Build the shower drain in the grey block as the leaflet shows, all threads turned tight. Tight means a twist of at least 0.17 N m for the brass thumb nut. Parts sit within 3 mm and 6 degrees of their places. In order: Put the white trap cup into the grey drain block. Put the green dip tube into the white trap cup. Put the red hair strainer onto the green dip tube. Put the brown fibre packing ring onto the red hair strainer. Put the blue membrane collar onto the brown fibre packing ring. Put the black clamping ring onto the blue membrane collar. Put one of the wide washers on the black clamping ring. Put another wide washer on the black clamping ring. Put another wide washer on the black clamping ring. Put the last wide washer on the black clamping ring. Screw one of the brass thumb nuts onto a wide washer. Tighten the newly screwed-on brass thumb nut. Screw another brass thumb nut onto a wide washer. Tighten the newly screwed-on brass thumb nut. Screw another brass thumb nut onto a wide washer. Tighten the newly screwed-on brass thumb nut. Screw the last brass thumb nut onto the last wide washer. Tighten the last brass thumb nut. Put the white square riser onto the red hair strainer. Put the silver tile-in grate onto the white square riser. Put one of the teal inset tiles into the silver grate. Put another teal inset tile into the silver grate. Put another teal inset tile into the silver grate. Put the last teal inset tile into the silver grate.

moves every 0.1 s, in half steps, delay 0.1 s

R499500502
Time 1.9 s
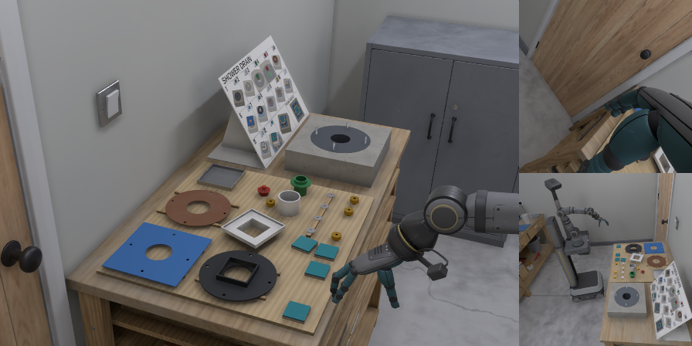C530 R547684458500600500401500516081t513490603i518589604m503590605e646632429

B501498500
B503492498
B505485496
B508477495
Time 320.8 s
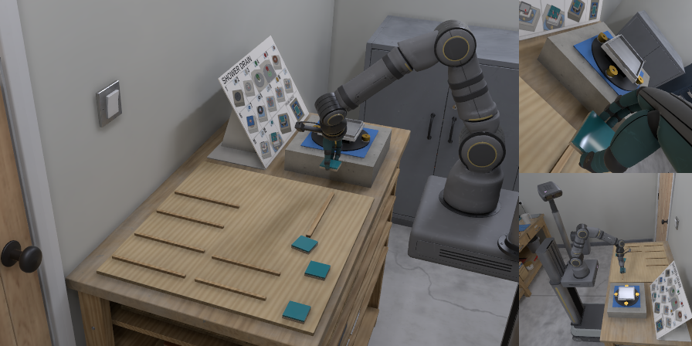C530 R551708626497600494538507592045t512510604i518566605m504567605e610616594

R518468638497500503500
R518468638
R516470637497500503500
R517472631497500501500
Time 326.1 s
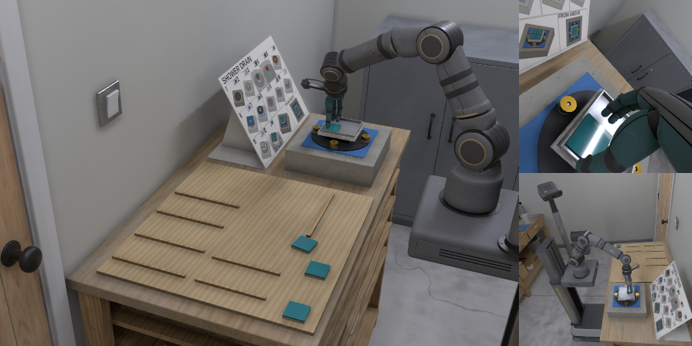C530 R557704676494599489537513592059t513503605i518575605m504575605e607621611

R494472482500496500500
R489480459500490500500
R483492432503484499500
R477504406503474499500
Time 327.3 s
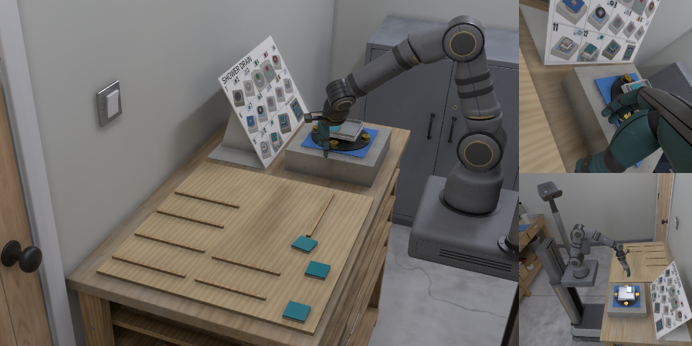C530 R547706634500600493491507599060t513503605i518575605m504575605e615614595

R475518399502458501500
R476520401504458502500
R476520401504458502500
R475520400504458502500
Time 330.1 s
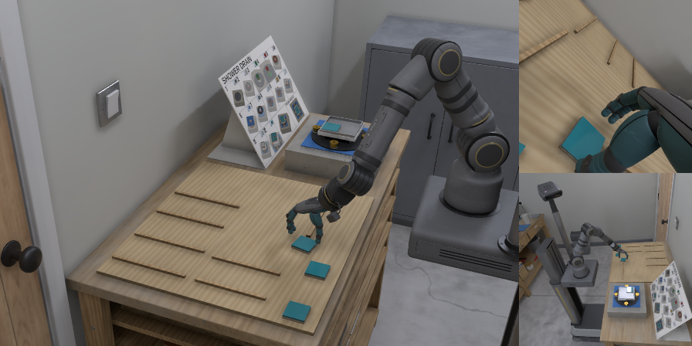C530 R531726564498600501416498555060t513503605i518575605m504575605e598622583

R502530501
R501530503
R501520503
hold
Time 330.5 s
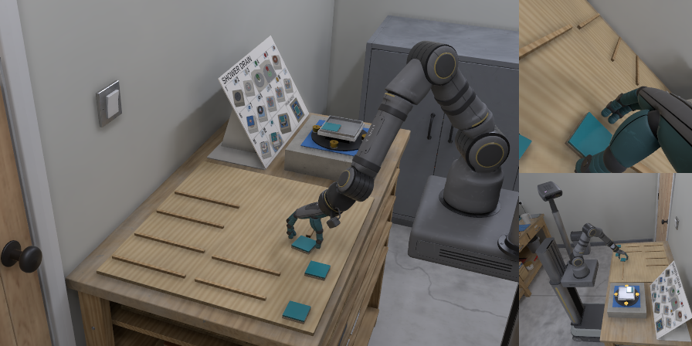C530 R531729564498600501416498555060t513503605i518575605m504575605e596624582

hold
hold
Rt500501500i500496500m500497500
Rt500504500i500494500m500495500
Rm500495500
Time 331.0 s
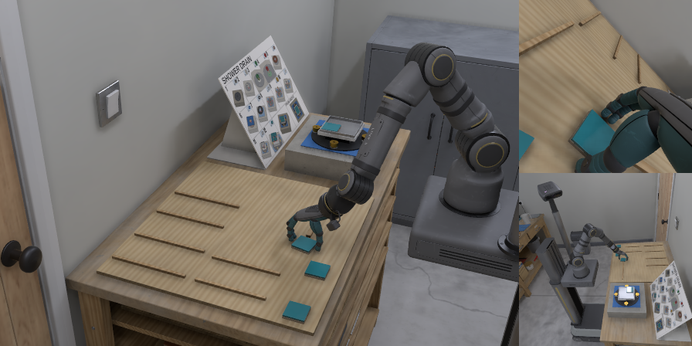C530 R531731564498600501416498555058t513504605i518573605m504574605e595624582

Ri500495500m500495500
Rt500503500i500495500m500495500
Rt500503500i500495500m500495500
Rt500504500i500495500m500495500
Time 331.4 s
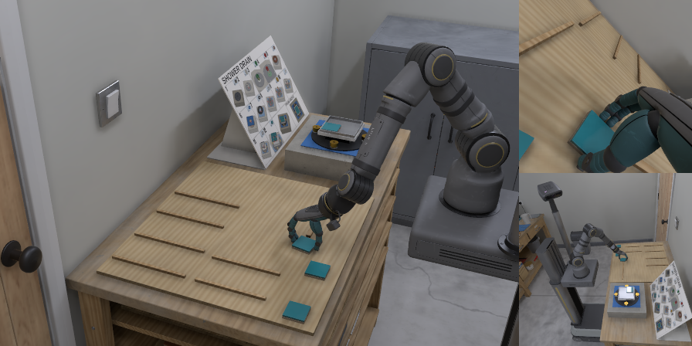C530 R531731564498600501416498555048t513507605i518567605m504568605e595624582

Rt500499500i500501500m500495500
Rt500502500i500499500m499500500
Rt500507500i500496500m500500499
hold
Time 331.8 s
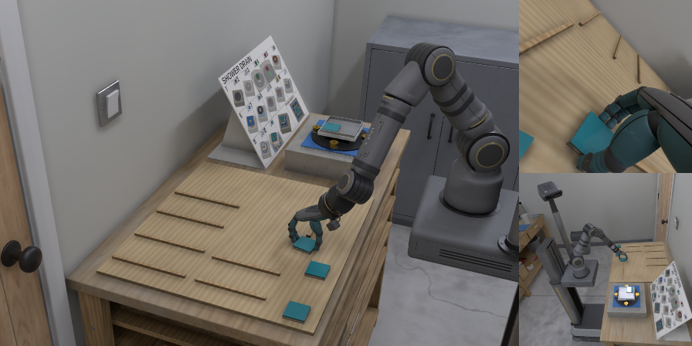C530 R531731564498600501416498555046t513507605i518566605m503566605e595624582

R499500502m500498500
Rt500507499i500495499m500497500
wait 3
R499496502
R499490502
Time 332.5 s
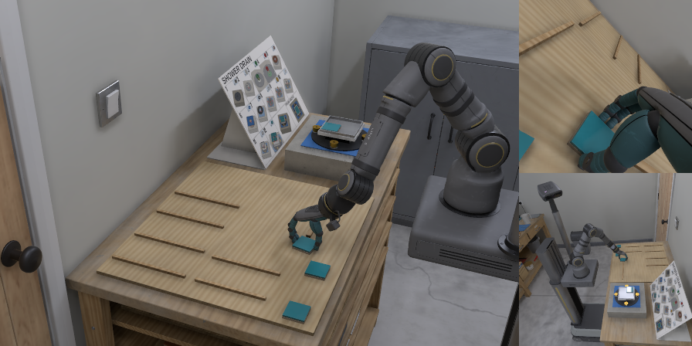C530 R531731564498600501416498555045t513508604i518565605m503566605e595624582

R499482502
R501476503
R503470508500502500500
R506466518498504499500
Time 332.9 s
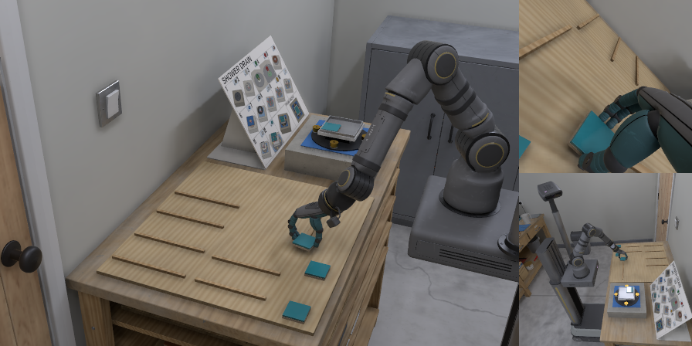C530 R531728564498600501416498555045t513508604i518565605m503566605e596623582

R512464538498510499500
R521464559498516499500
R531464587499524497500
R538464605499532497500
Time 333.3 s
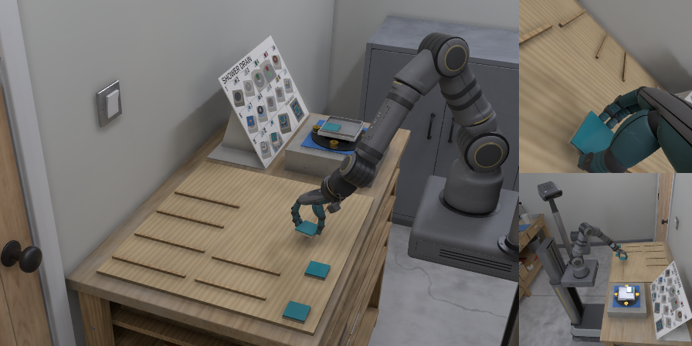C530 R533722571498600500420498560045t513508604i518565605m503566605e602619584

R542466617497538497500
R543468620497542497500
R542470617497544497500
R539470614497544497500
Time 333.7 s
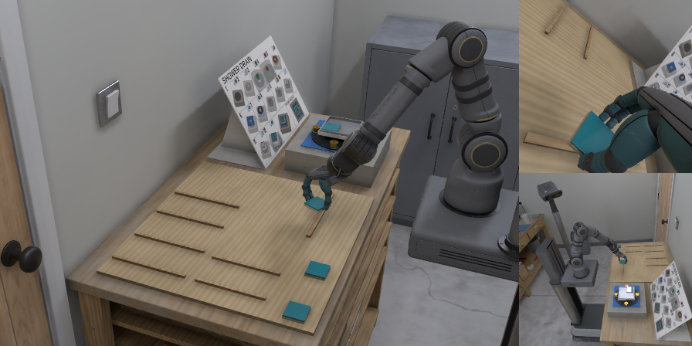C530 R540717591500600499436501577045t513508604i518565605m503566605e612615588

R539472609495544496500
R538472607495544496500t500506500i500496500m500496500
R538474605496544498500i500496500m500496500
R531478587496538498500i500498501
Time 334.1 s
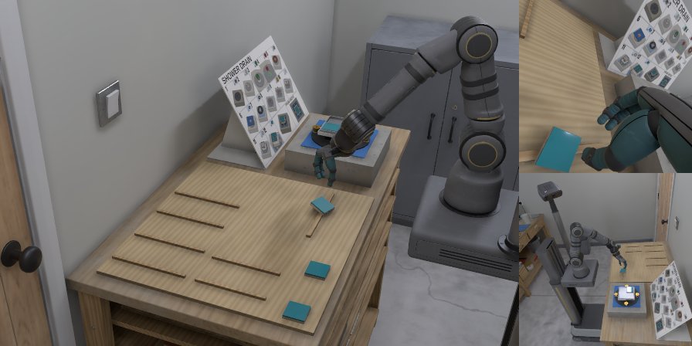C530 R547712609501600496458504591032t513516604i518559605m503562605e618612590

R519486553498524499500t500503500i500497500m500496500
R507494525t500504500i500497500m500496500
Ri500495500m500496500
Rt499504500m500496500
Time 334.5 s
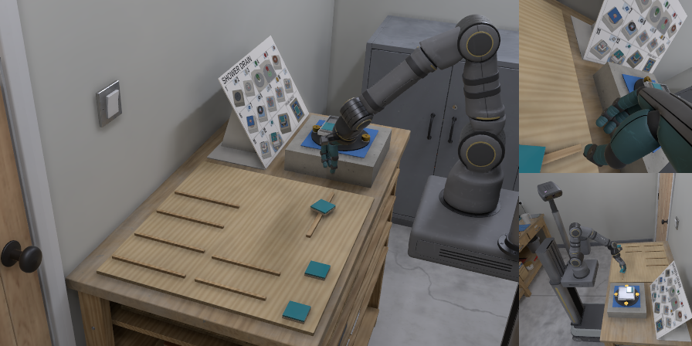C530 R550710618501600494471506596024t513520604i518556605m503557605e621612591

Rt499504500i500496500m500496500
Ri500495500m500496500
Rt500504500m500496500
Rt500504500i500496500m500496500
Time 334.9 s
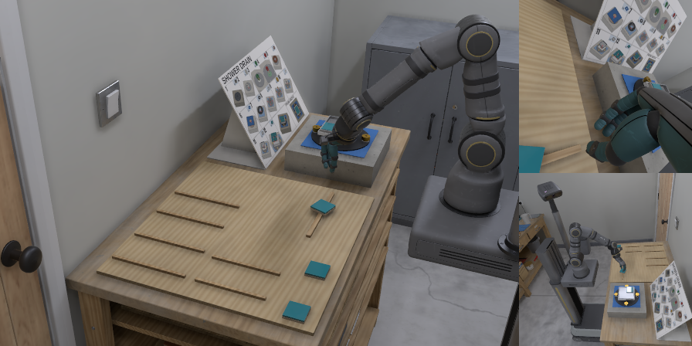C530 R550710618501600495471506596015t512524604i518551605m503553605e621612591

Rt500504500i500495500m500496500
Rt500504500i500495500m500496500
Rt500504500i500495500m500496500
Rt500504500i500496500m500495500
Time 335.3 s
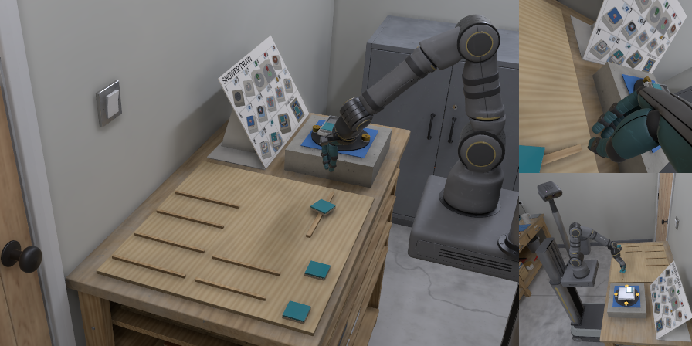C530 R550710618501600495471506596007t513528604i518546605m503548605e621612591

Rt500504500m500495500
R500502500t500497500i500505500m500505500
R496508494500494500500t500491500i500514500m500512500
R494518484502486501500t500485500i500519501m500515500
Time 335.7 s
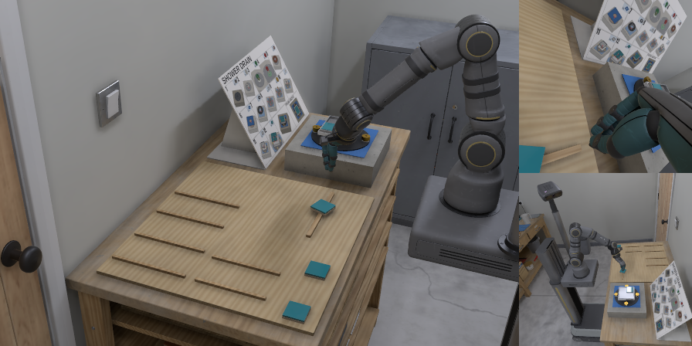C530 R550710618501600495471505595003t513530604i518545606m503547605e620612591

R489526476504476502500t500482500i500520500m500516500
R486532470504468502500t500481500i500519499m500518500
R487532469504464502500t500484500i500515499m500517500
R487532469504462502500t500490500
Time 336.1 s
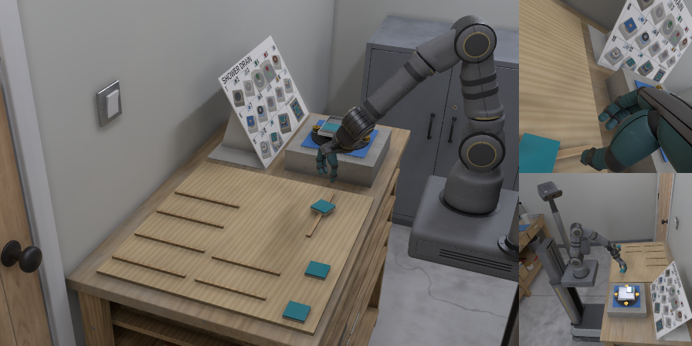C530 R548714614501600497457503590045t513510605i518569606m503567605e619612591

R489532469504464502500
R489532469503464503500
R487534469503462503500
R487534469503464503500
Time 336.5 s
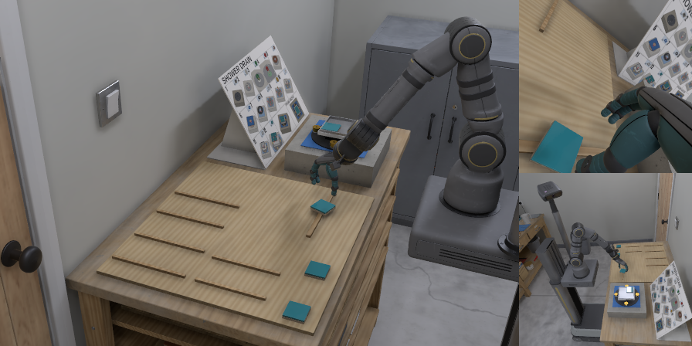C530 R546719609501600499441501580060t513503605i518575605m503575605e616613591

R486532470503470503500
R491526475503478503500
R495516485502486501500
hold
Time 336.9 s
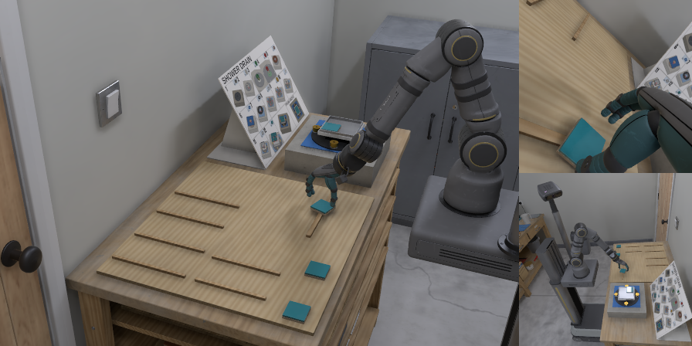C530 R544725603499600501426498567060t513503605i518575605m503575605e612615591

hold
hold
R500510506
R502520510
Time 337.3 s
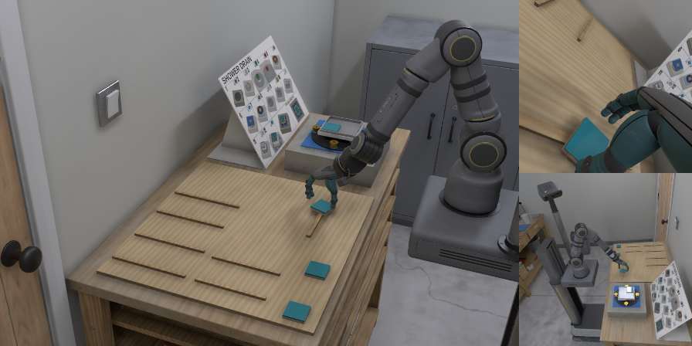C530 R544726603499600502424498566060t513503605i518575605m503575605e611615591

R502528510497500501500
R504530506
R501522503
hold
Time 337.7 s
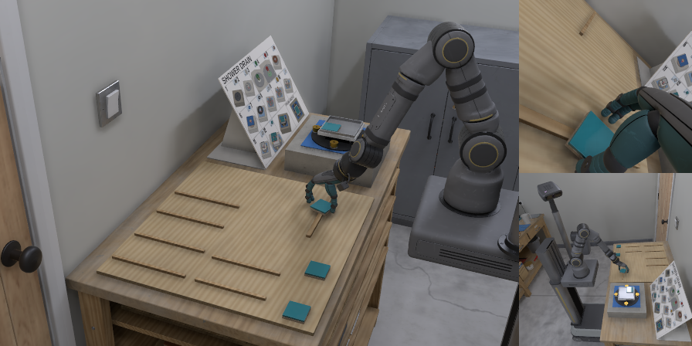C530 R545731604498600501424498565060t513503605i518575605m503575605e608617592

hold
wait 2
Rt500505500i500495500m500495500
hold
Rt500505500i500495500m500495500
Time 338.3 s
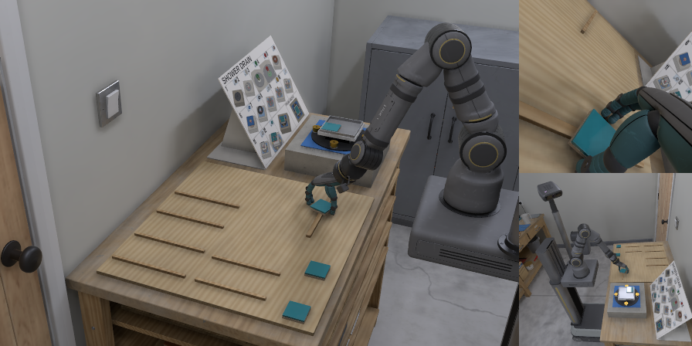C530 R545731604498600501424498565059t513503605i518574605m503575605e606617592

Rt500504500i500495500m500495500
Rt500504500i500495500m500495500
Rt500504500i500495500m500495500
Rt500499500i500498500m500495500
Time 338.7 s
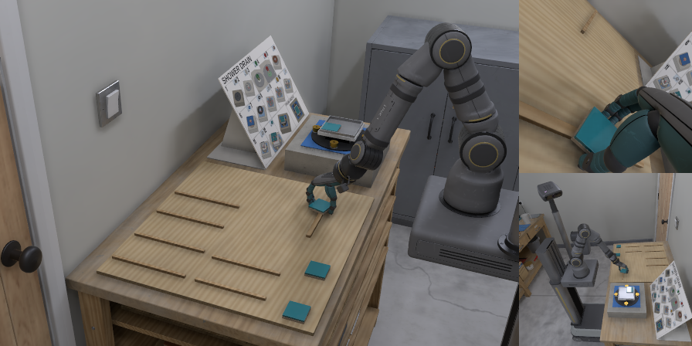C530 R545731604498600501424498565047t513509605i518568605m503568605e606617592

Rt500503500m500499500
Rt500508500i499496500
hold
Rt500508499i500495499m500498499
Rm500497499
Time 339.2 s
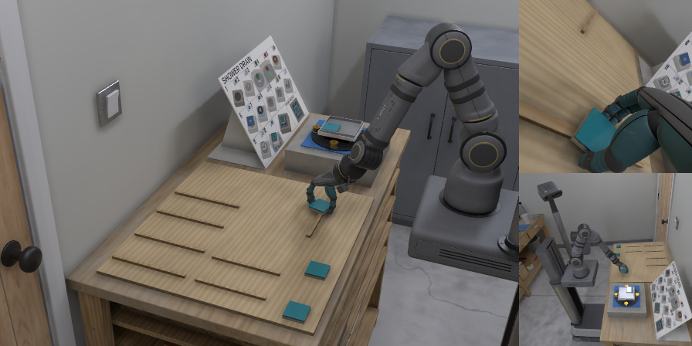C530 R545731604498600501424498565045t513510605i518566606m503567605e606617592

hold
hold
R501494503
R501490503
